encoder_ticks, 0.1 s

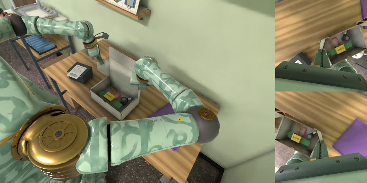R joints 93 53 -97 112 95 -78 55, 505 -210 210, 29 15 -95, 49 -87 2, 2. L joints 83 28 -82 93 98 -89 45, 546 72 211, 23 -22 -95, -72 -70 -1, 2. Torso joints 331. Base. Camera 31 -388 779, 59 24 -77, 49 -87 11
3111,2646,944,3321,3129,1161,2676,2,2996,2369,1114,3110,3158,1034,2563,2,331,0,0,2048

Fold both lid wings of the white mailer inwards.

3124,2621,927,3340,3104,1126,2850,0,3009,2355,1090,3131,3130,1020,2720,0,331,0,0,2048
